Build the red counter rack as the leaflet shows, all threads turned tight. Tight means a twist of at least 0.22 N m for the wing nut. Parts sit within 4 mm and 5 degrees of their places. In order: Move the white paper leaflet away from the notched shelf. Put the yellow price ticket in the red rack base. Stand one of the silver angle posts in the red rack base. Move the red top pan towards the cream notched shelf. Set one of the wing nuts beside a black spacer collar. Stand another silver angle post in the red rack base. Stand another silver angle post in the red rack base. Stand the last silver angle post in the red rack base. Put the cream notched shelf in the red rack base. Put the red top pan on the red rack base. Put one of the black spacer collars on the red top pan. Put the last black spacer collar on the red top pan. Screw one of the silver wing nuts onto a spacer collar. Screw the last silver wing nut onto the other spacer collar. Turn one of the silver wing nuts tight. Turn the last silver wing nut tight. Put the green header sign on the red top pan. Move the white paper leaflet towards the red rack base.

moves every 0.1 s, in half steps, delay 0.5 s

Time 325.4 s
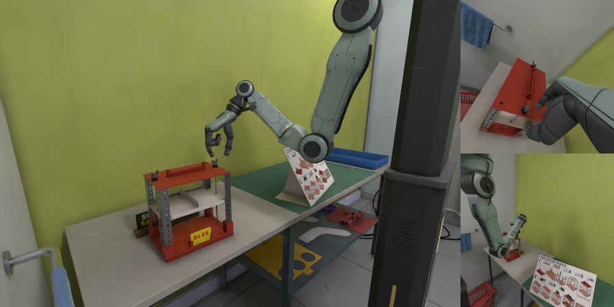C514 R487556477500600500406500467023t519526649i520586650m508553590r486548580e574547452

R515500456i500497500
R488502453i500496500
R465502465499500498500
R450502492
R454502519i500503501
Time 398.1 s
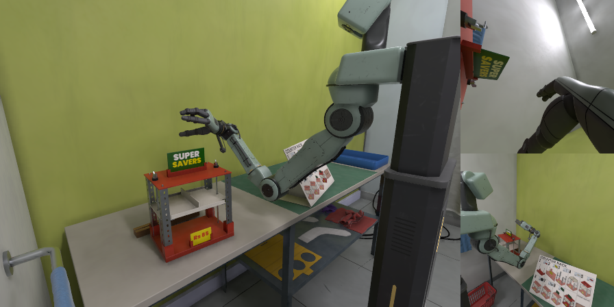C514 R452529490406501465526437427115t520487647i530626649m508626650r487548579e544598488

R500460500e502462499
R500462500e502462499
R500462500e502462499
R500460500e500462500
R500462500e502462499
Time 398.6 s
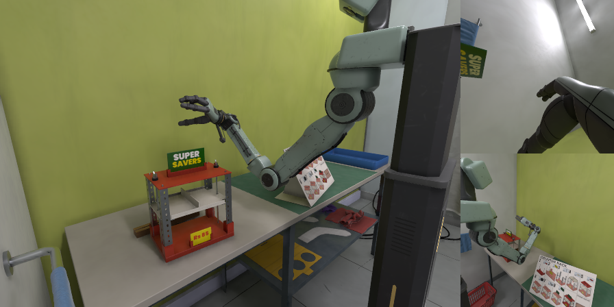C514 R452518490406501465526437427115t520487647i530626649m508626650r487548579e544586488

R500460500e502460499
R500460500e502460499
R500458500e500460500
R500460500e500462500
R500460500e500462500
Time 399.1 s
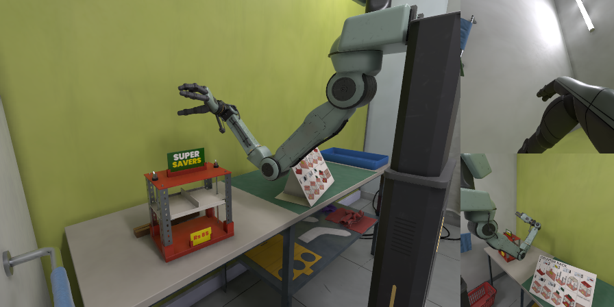C514 R452507490406501465526437427115t520487647i530626649m508626650r487548579e544575488

R500462500e502462499
R500462500e501462497
R502460499e502462499
R502462499e502462499
R500460500e500460500
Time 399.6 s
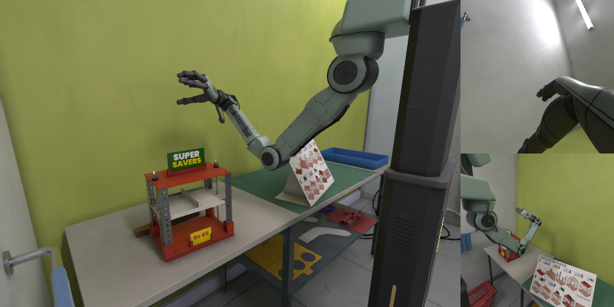C514 R452495490406501465526437427115t520487647i530626649m508626650r487548579e544564488

R498460501e500460500
R500460500e500460500
R500460500e502460499
R500458500e502460499
R500458500e500460500
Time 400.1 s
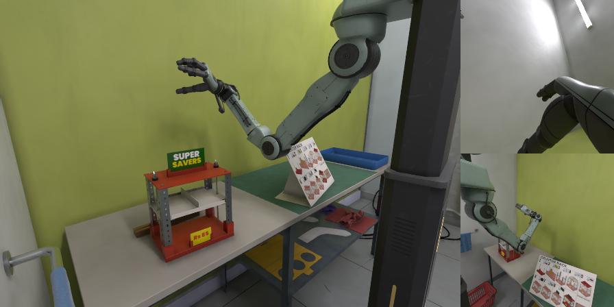C514 R452485489406501465526437427115t520487647i530626649m508626650r487548579e544553488

R500460500e500462500
R500462500e502464499
R500464500e502464499
R500464500e502462499
R500464500e501462497
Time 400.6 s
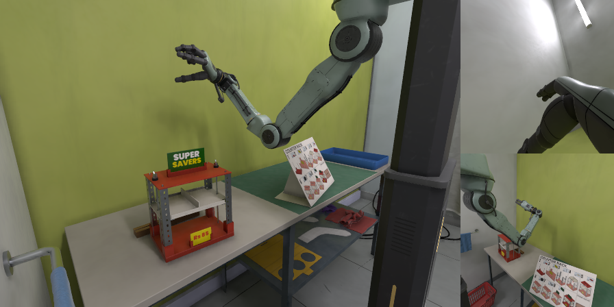C514 R452473490406501465526437427115t520487647i530626649m508626650r487548579e544542488

R502466499e503464497
R502474499e505470496
R500482500e503478497
R500490500e502488499
R500494500
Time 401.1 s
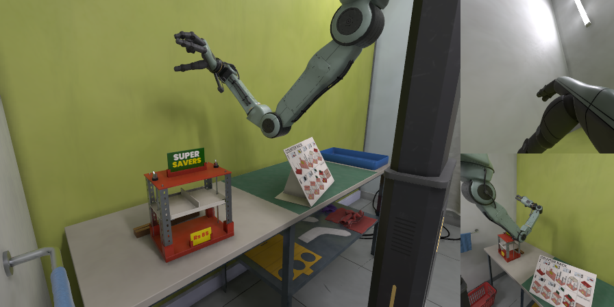C514 R452463490406501465526437427115t520487647i530626649m508626650r487548579e544531488

hold
hold
R501502502498502501500t500503501m500499500
R503520507488508503500t500508501i501496501m500496500
R508538512478516505500t500512501i501493501m500493500
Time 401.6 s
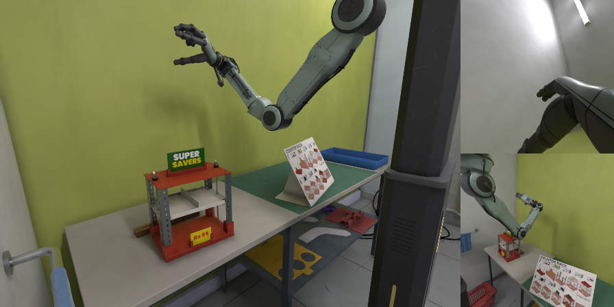C514 R452457489406501465526437427115t520487647i530626649m508626650r487548579e545524487

R514554516470524507500t500512500i500490500m500490500
R516564521465528509500t500511500i500490500m500489500
R519568522462532508500t500511500i500490500m500489500
R521572523461534506500t500511500i500490500m500489500
R521572523460536505500t500511500i500489500m500489500
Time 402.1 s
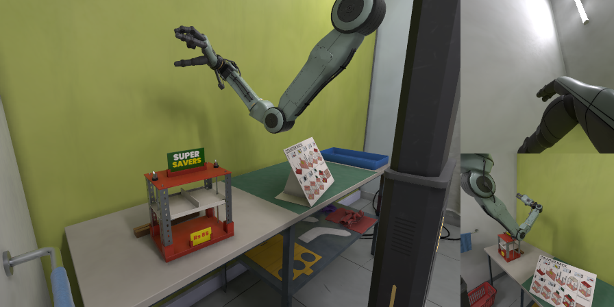C514 R452460491405498469524433430111t520493649i531623650m508624650r487548579e547526485

R525574526461538500500t500511500i500489500m500489500
R528578529458542495500t500510500i500489500m500489500
R533576529457544491500t500509500i500489500m500489500
R535572530460544485500t500508500i500489500m500489500
R534568531462540480500t500507500i500490500m500490500
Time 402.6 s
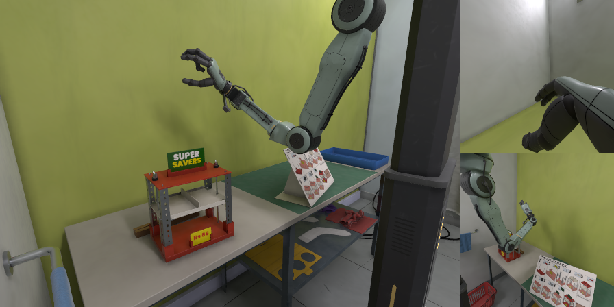C514 R457478499401487501512413452077t520511649i531606650m508606650r487548579e566542465

R534558531468536477500t500503499i500497499m500498499
R535550530472534477500t500498500i500499500m501500500
R537546529475534478500t499500500i500498500m500498500
R540546530474534477500t500503500i500498500m500498500
R546546534474536472500t501516497i499493499m500492498r500501497
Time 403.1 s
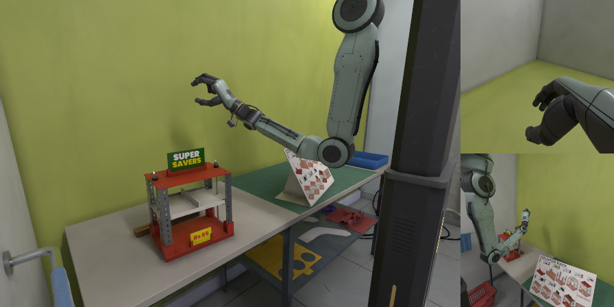C514 R466500509409504542490401488045t520525649i531589650m508589650r487548579e587549444

R557550540473536468500t500501500i500499500m500499500r500500501
R572550549469534466500t500502500i500499500m500499500r500500501
R582548555468532462500t499493502i501502501m500502502
R590542558470524458500m500501501
R594536563472518458500i500501500
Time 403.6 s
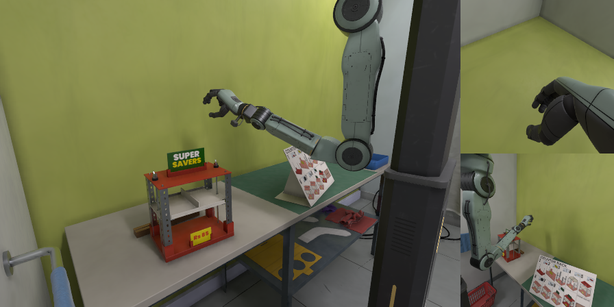C514 R478516518431537563470407522037t519528648i531584650m508585649r487548579e598549436

R598532563476512456500t500499500
R603530563480506454500
R605526563481500452500
R607522562482498451500
R607522564482496451500
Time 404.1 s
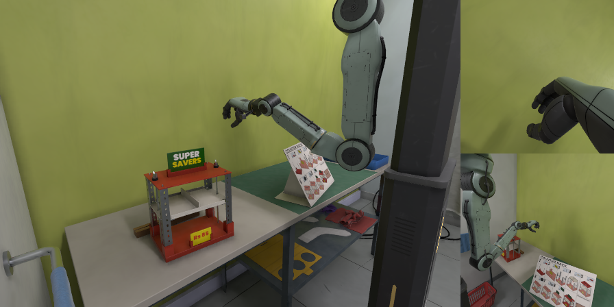C514 R501531532468573561451433555035t519529649i531583650m508584650r487548580e598549435

R607524564482492449500
R608524561482490449500
R609524558482490451500
R611528558481488452500
R610532556480488454500
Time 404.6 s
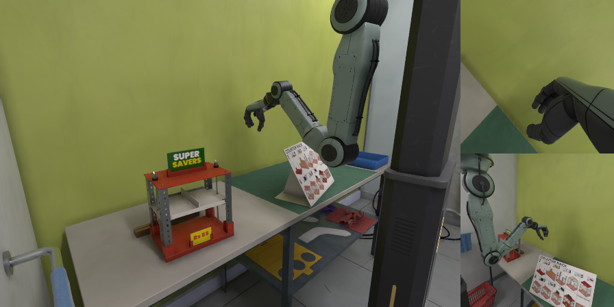C514 R532541548506589546430471565036t519528649i531583650m508584650r487548580e589549445

R607534553480488456500
R599538550483490462500
R582542542488494473500
R564544530493496485500
R542538521
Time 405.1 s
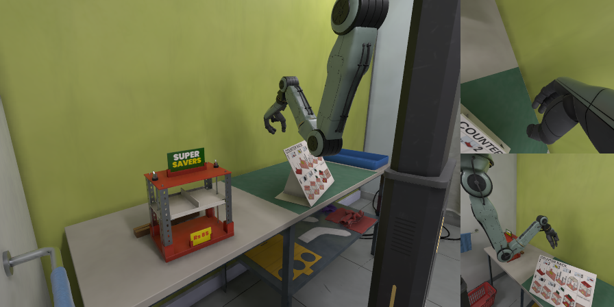C514 R564548563542585533420518557036t519528649i531583650m508584650r487548580e585546465

R525528511501500497500
R511514506
R503504503
hold
hold
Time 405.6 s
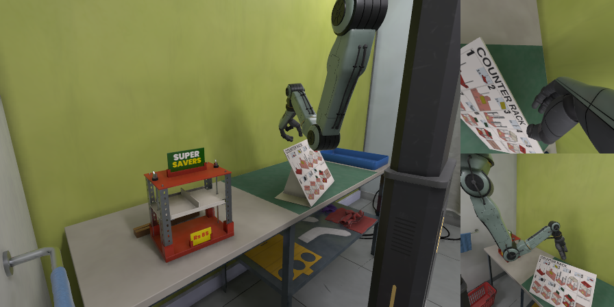C514 R587559574560576526423544547036t519528649i531583650m508584650r487548580e587543475

R505514498t500503500i500499500m500498500
R511530495t500506500i500496500m500494500
R514534492
R514530492t500505500i500496500m500494500
R510522493t500505500i500496500m500494500
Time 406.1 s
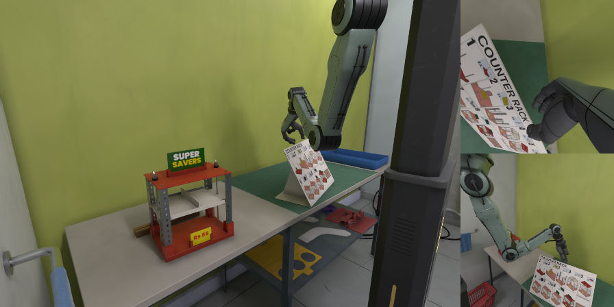C514 R590562575560575526424545547036t519528649i531583650m508584650r487548580e588543474

R506514495i500496500m500494500
Rt500505500i500496500m500494500
Rt500505500i500495500m500494500
Rt500505500i500495500m500494500
R500500500t500505500i500495500m500494500
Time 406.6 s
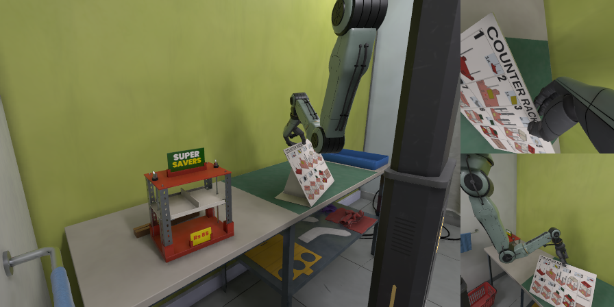C514 R593570573560575526424545547024t519535649i531579650m508577650r487548580e590544470

Rt500505500i500495500m500494500
Rt500505500i500495500
Rt500505500i500495500m500499499
Rt500500499i500495500
Rt500503499i500498500m500497499
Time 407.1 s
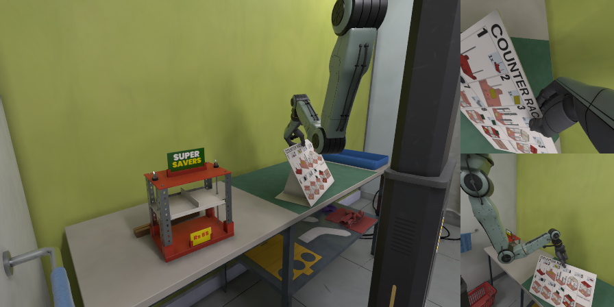C514 R593571573560575526424545547008t519542649i531572650m508567650r487548580e590545469

Rt501510497i499497499m499493498r500500499
Rt502517494i498495497m499491496r500500496
Rt502522492i498492496m499489494
Rr500500496
Rt502519493r500500497
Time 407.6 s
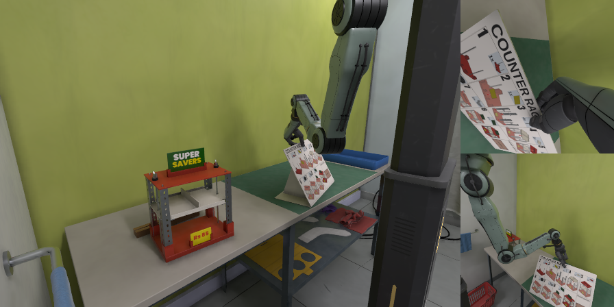C514 R593571573560575526424545547001t519545649i531565650m508565650r487548580e590545469

Rr500500497
R501498497r500501497
R513492490
R524484480r500501497
R531482475
R532482475r500501497
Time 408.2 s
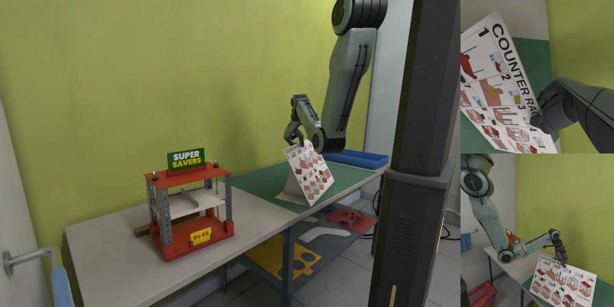C514 R593571573560575526424545547000t519547649i530565649m509564650r487549575e590545469

R530478478
R522470481
R505450487m499490495r500501499
R483434490
R440442479
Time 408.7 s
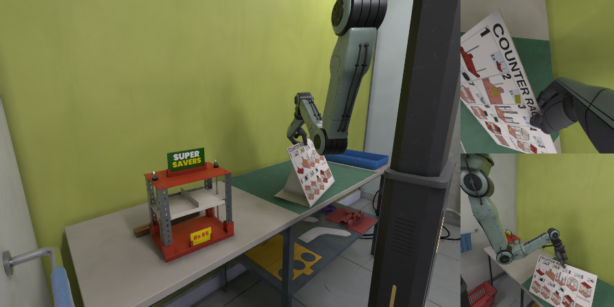C514 R598568569560575527424544547000t520547649i530565649m509563650r487550570e591546467

R402460463499502498500
R382478452499504498500
R379492449
R382498448
R385500449
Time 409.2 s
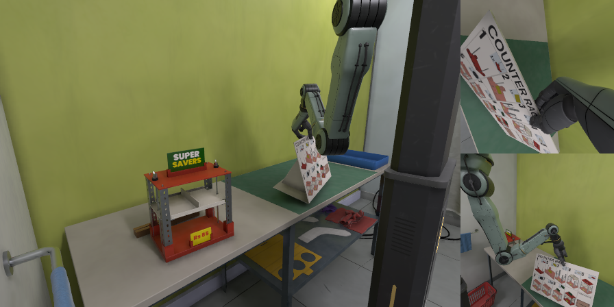C514 R601557565560575527423544547000t520547649i531566650m509562650r486551568e592545468

R387502448501502502500
R388504445
R390504444501502502500
R399506445501504502500t500520493m498492496
R421512450498506501500
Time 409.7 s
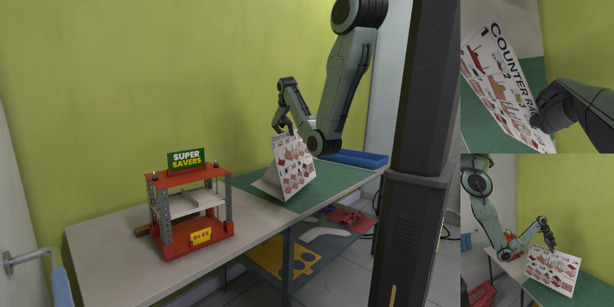C514 R570552552561575526425545548000t521547649i531566650m509562650r486551568e583546464

R445518461
R471524480498502501500
R494528496498502501500
R503518501
hold
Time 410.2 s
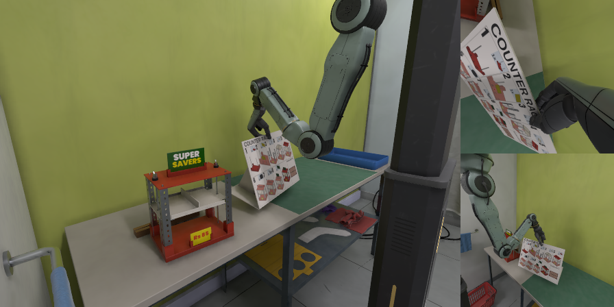C514 R540553537561575526426544551000t521547649i531566650m509562650r486551568e574546460

hold
hold
R500510500t499519493
R501522502498500501500
R503524501
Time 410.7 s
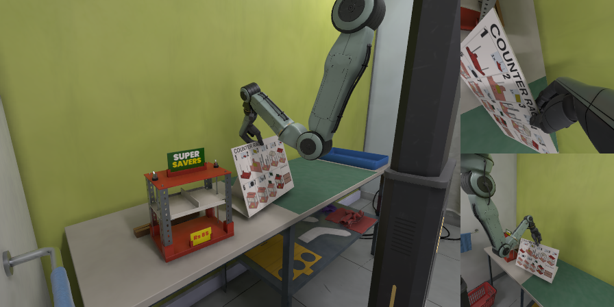C514 R533559532562575523427545552000t520547649i531566650m508563650r486551568e573546457

R500520500
R495518502
R488514508
R482514514
R480518518
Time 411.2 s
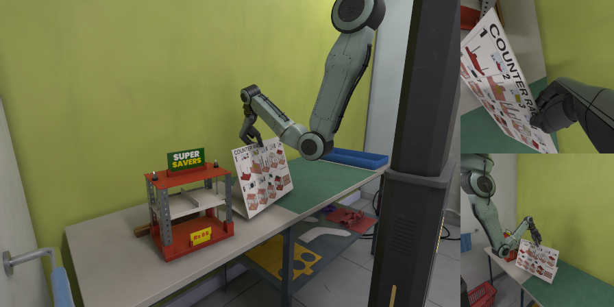C514 R532562532562575522427544552000t520547649i531566650m508563650r486551568e574546457

R480518518
R478514519
R479512516
R483510512
R489508509
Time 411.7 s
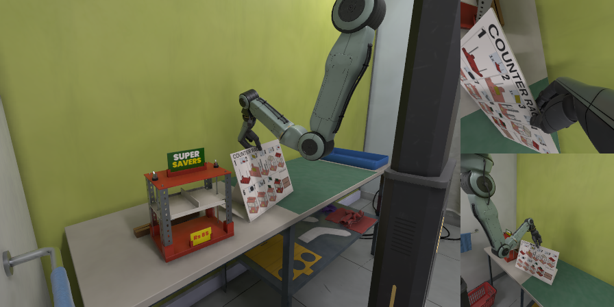C514 R530566534562575522427544552000t519547649i530565649m508563650r486551568e574546457

R494506505
R496502502
hold
hold
Rt500510497i499496499m500495498
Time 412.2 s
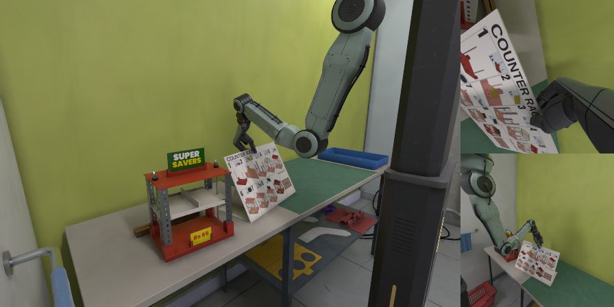C514 R524570539562575522427545552000t519548649i530565649m508564650r486551568e570545460

Rt500501500i500501500m500499500
Rt500499500m500501500
R501502502
Rt500500499i500501500m500501500
Rt500500499i500502500m500502500
Rt500496500i500505500m500505500r500500501
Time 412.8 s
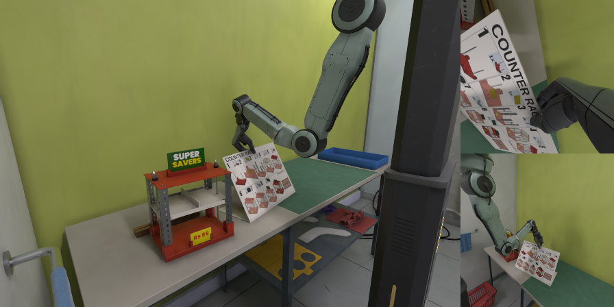C514 R523571539562575522427544552000t519546649i530566650m508564651r486551568e570544461

Rt500491499i500509500m500509499r500498505
Rt501489499i500511500m500511499r500499506
Rt501489500i500512501m500511500r500499506
Rt500490501i500512501m500511500r500499506
Rt500492500m500508500r500499505
Rt500495500r500499504
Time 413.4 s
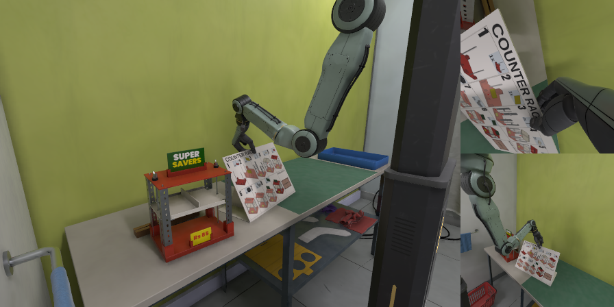C514 R524571539562575522427545552007t519543649i530569649m508568651r486551568e570544461

Ri500500499
Ri500499500
hold
R495490502
R489472509
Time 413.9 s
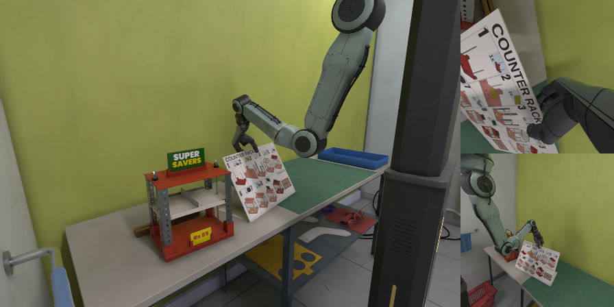C514 R524571539562575522427544552038t519528649i530586650m508585650r487549578e570544461

R481450517502498504500
R478430523502494514500
R485426520505490531500
R499432512508484547500
R512442501510480557500
R518446496512480560500
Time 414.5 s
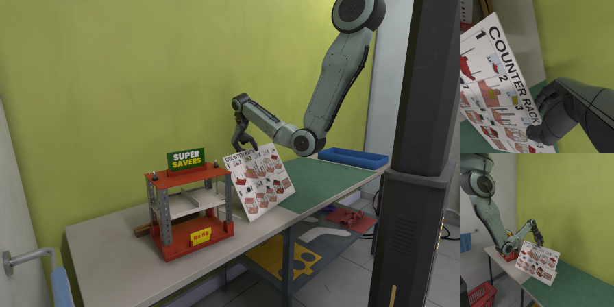C514 R522568540562575522427544552040t519526649i530585650m508585650r487549579e568544462

R519450494511482559500
R516454493510484557500
R512460492509488551500
R511466491509490540500
R509474491508494532500
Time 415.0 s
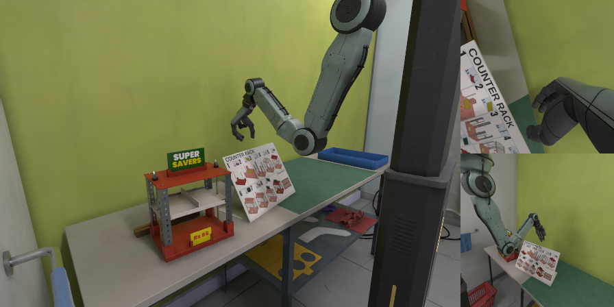C514 R518551545530589533411514544040t519526649i530585650m508585650r487549579e573544464

R506482495504496524500
R504490498502498514500
R502498499
hold
hold
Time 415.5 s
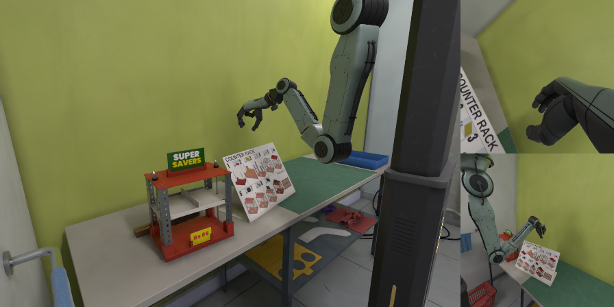C514 R520538543480588543411465529040t519526649i530585650m508585650r487549579e588548451

hold
hold
hold
hold
hold
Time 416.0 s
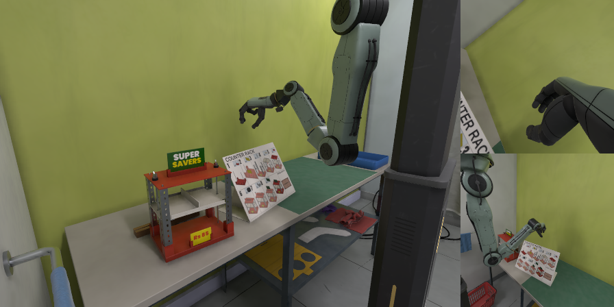C514 R521535542469584544415454527040t519526649i530585650m508585650r487549579e590549447

hold
hold
hold
hold
hold
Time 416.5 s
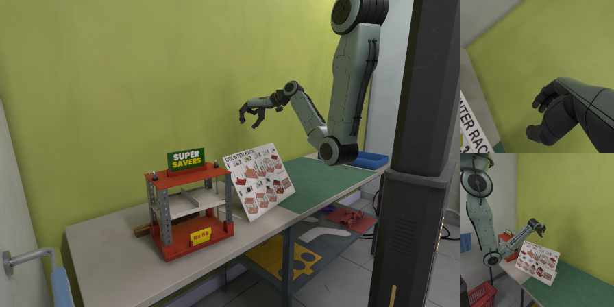C514 R521535542469584544415454527040t519526649i530585650m508585650r487549579e590549447

hold
hold
hold
hold
hold
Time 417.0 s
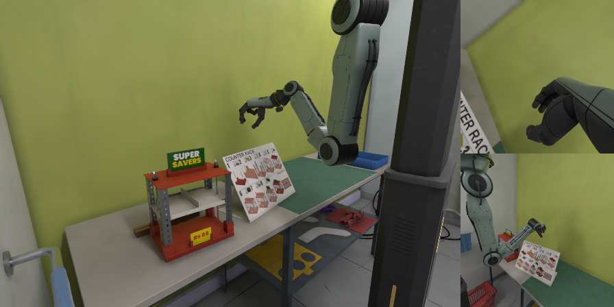C514 R521535542469584544415454527040t519526649i530585650m508585650r487549579e590549447

done
